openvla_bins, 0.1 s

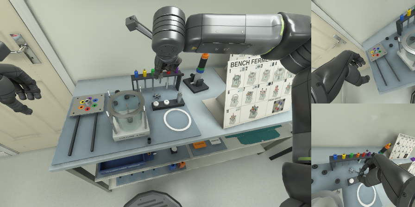R 12 -115 478, -25 56 79, 45 -66 61, 5, tips 15 32 124, 16 59 125, 7 45 62, -10 42 56, -22 42 51. L -326 -4 321, -3 67 74, 30 71 -64, 39, tips 15 -20 125, 21 -74 126, 4 -74 125, -12 -75 122, -27 -77 109. Base. Head -13 41. Camera 1301, 3 -67 -74

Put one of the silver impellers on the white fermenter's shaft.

114 137 120 128 124 124 0 128 128 128 128 128 128 128 128 128 128 128 128 128 128 128 128 128 128 128 128 128 106 128 128 128 128 128 128 128 128 128 128 128 128 128 128 128 128 128 128 128 128
